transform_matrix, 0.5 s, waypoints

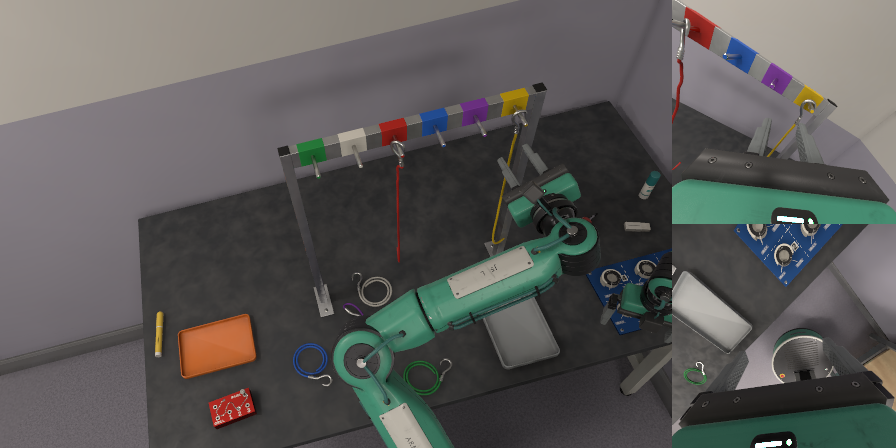R 573 73 225, 0 0 -100, 0 -100 0, 110. L 656 382 549, 80 59 -11, 58 -73 37, 37. Camera -50 358 1365, 48 28 -83, 37 -92 -10
right matrix: 1.000 -0.001 -0.002 0.573 -0.001 -1.000 -0.001 0.073 -0.002 0.001 -1.000 0.225; gripper: 0.110
left matrix: -0.140 0.578 0.804 0.656 0.358 -0.727 0.586 0.382 0.923 0.370 -0.105 0.549; gripper: 0.037

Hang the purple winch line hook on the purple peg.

right matrix: 1.000 -0.001 -0.001 0.573 -0.001 -1.000 -0.001 0.074 -0.001 0.001 -1.000 0.225
left matrix: -0.328 0.572 0.752 0.597 0.757 -0.318 0.571 0.435 0.566 0.756 -0.329 0.475; gripper: 0.031
